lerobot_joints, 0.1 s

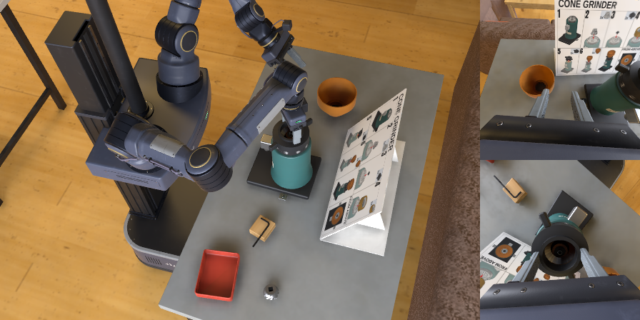R joints 13 64 76 82 109 -99 -152, 493 -39 251, 0 0 -100, -58 81 0, 73. L joints 63 26 82 131 83 -38 71, 463 185 257, 68 -12 -72, -17 -98 0, 40. Torso joints 538. Base. Camera 714 -918 1503, -22 50 -84, 96 28 -9
{"right_j1.pos": 13.2, "right_j2.pos": 64.0, "right_j3.pos": 76.4, "right_j4.pos": 82.4, "right_j5.pos": 109.2, "right_j6.pos": -99.1, "right_j7.pos": -151.5, "right_grip.pos": 66, "left_j1.pos": 62.7, "left_j2.pos": 26.0, "left_j3.pos": 81.8, "left_j4.pos": 130.7, "left_j5.pos": 83.3, "left_j6.pos": -38.3, "left_j7.pos": 70.6, "left_grip.pos": 36, "t1.pos": 538.1, "forward.pos": 0.0, "left.pos": 0.0, "turn_left.pos": 0.0}

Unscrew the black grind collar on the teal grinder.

{"right_j1.pos": 13.1, "right_j2.pos": 64.0, "right_j3.pos": 76.4, "right_j4.pos": 82.3, "right_j5.pos": 109.2, "right_j6.pos": -99.2, "right_j7.pos": -151.5, "right_grip.pos": 78, "left_j1.pos": 62.7, "left_j2.pos": 26.0, "left_j3.pos": 81.8, "left_j4.pos": 130.7, "left_j5.pos": 83.3, "left_j6.pos": -38.3, "left_j7.pos": 70.6, "left_grip.pos": 36, "t1.pos": 538.2, "forward.pos": 0.1, "left.pos": 0.0, "turn_left.pos": 0.0}
